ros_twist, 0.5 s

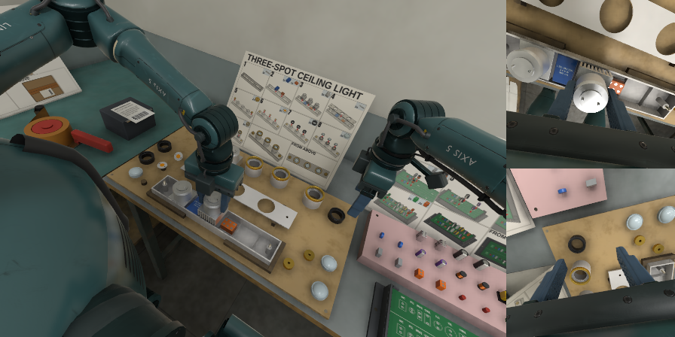R 511 -282 132, 0 0 -100, -100 0 0, 74. L 354 -1 74, 0 1 -100, 12 -99 -1, 45. Base. Camera 87 -194 512, 66 28 -70, 49 -86 13

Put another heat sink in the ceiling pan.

right_twist: {linear: {x: 0.000, y: 0.000, z: 0.000}, angular: {x: 0.00, y: 0.00, z: 0.00}}
right_gripper: {position: 0.074}
left_twist: {linear: {x: 0.000, y: 0.000, z: -0.022}, angular: {x: 0.00, y: 0.00, z: 0.00}}
left_gripper: {position: 0.035}
cmd_vel: {linear: {x: 0.000, y: 0.000}, angular: {z: 0.000}}
